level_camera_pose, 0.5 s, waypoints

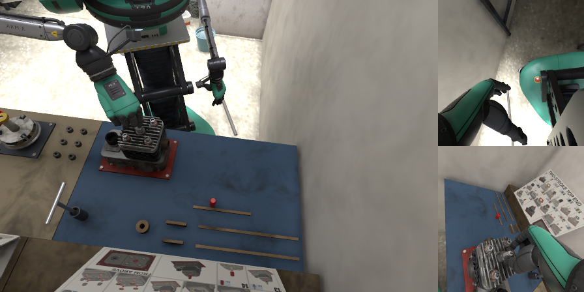R -186 529 359, 0 100 2, 60 1 -80, 0, tips 14 35 124, 16 57 126, 6 44 64, -10 41 57, -22 42 52. L -1 886 777, -44 76 48, -61 -65 46, 96, tips 15 12 123, 21 -106 124, 4 -106 125, -13 -107 122, -28 -104 102. Base. Camera 1522, 5 87 48, 100 -6 0
R454632340500600502560501420000t500500500i500500500m500500500r500500500l500500500 L500722444456576548439435546096t500500500i500500500m500500500r500500500l500500500 B500500500

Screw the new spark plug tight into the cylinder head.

R453632340500600501459501409000t503510497i502489496m500500499r499501499
